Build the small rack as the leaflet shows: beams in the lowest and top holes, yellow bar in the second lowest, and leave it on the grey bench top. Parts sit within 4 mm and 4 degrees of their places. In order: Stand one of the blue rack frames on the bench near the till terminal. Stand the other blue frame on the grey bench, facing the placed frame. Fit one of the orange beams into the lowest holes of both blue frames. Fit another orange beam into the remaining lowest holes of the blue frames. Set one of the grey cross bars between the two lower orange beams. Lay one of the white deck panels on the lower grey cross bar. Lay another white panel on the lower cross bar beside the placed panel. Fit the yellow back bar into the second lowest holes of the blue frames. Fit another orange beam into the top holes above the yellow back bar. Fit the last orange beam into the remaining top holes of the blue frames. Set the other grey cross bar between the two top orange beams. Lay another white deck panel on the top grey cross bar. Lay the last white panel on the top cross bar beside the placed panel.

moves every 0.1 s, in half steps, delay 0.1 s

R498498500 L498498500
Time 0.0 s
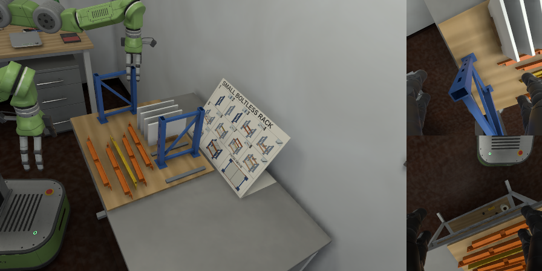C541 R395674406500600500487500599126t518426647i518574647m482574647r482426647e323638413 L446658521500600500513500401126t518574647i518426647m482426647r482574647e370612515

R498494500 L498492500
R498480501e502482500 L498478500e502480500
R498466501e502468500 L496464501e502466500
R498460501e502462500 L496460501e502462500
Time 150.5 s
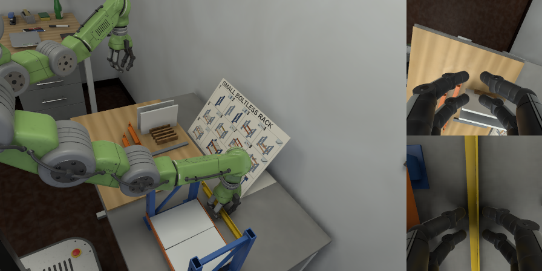C541 R546716393500600500586500552023t518481647i518519647m482519647r482480647e478636361 L433659522500600500566500575014t518515647i518485647m482485647r482515646e395623461

R499508498
hold
hold
hold
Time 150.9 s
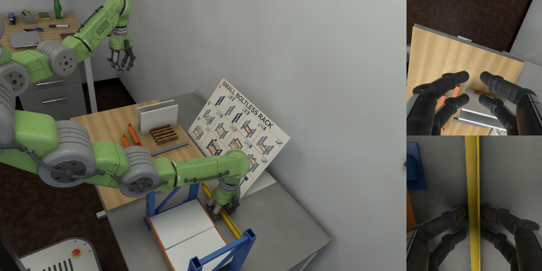C541 R546717393500600500586500552023t518481647i518519647m482519647r482480647e478637361 L433659523500600500566500575014t518515647i518485647m482485647r482515646e395623461

Rt500503500i500496500m500497500r500503500
Rt500505500i500494500m500495500r500506500
Rt500505500m500495500
Rt500505500i500494500m500494500r500506500
Rt500505500i500494500m500494500r500506500
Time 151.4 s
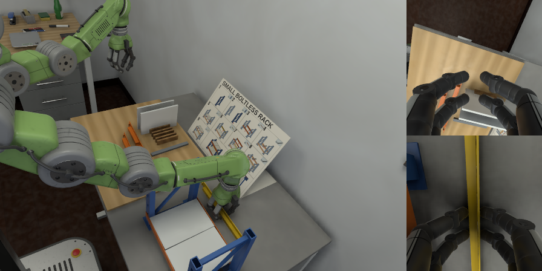C541 R546717393500600500586500552014t518485647i518515647m482515647r482485647e478637361 L433659523500600500566500575014t518515647i518485647m482485647r482515646e395623461

Rt500501499i500498499m500498499r500502499
Rt500510495i500485493m500486493r500515493
Rt500519490i500472484m500473485r500527485
Rt500524487i500465478m500466479r500534479
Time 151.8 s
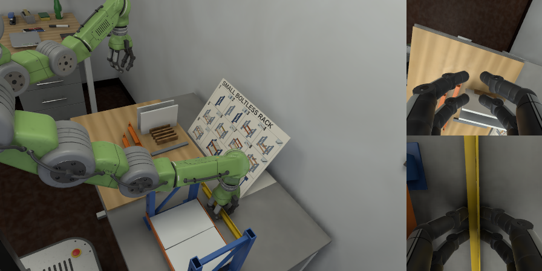C541 R546717393500600500586500552010t518487646i518513647m482513646r482487647e478637361 L433659523500600500566500575014t518515647i518485647m482485647r482515646e395623461

Ri500466479m500467480
Ri500467480
Rr500533481
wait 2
R499480498
R497462495
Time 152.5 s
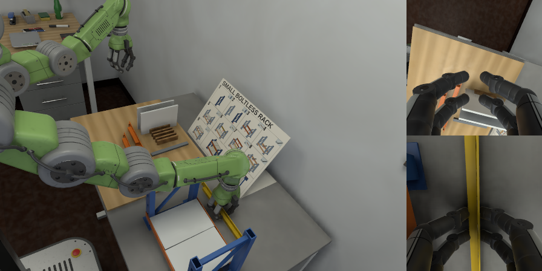C541 R546717393500600500586500552008t518488646i518512646m482512646r482488646e478637361 L433659523500600500566500575014t518515647i518485647m482485647r482515646e395623461

R498442485
R493430469
R492424449
R490430434500498502500
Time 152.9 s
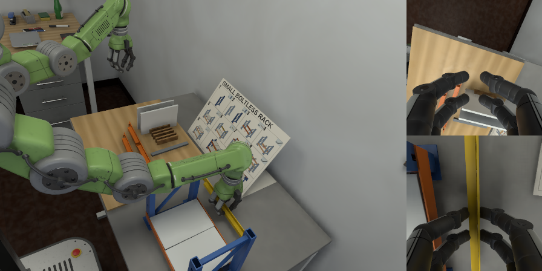C541 R545704389501600500586499552008t518488646i518512646m482512646r482488646e475640358 L433659523500600500566500575014t518515647i518485647m482485647r482515646e395623461

R489442431
R486460441
R486484459
R488500474
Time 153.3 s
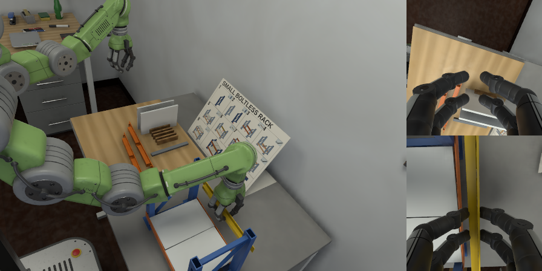C541 R543694376500600500585499552008t518488646i518512646m482512646r482488646e471643351 L433658522500600500566500575014t518515647i518485647m482485647r482515646e395623461

R493506488
R497502495
hold
hold
R487498493
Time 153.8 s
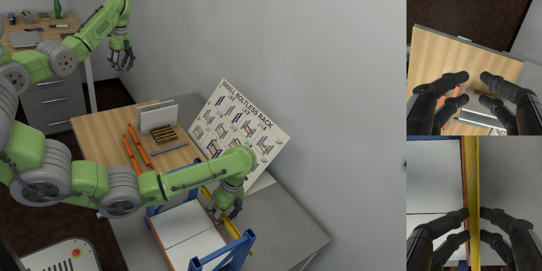C541 R542695374500600500585500552008t518488646i518512646m482512646r482488646e470644350 L433659523500600500566500575014t518515647i518485647m482485647r482515646e395623461

R479498486
R481498487
R489498493
R495500497
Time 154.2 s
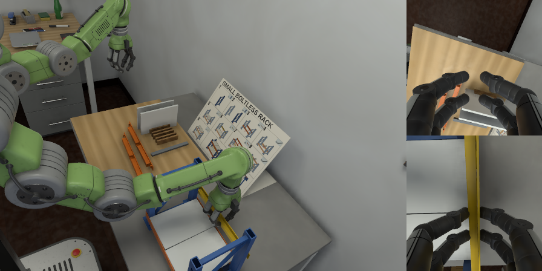C541 R539695372500600500585500552008t518488646i518512646m482512646r482488646e467646349 L433659522500600500566500575014t518515647i518485647m482485647r482515646e395623461

R495502497
R491502494
R487498493
R487498493
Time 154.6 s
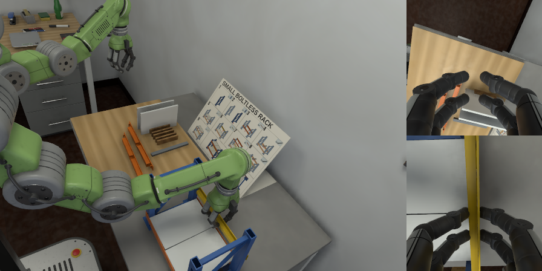C541 R538695372500600500585500552008t518488646i518512646m482512646r482488646e466647348 L433659523500600500566500575014t518515647i518485647m482485647r482515646e395623461

R487498493
hold
hold
R497502497
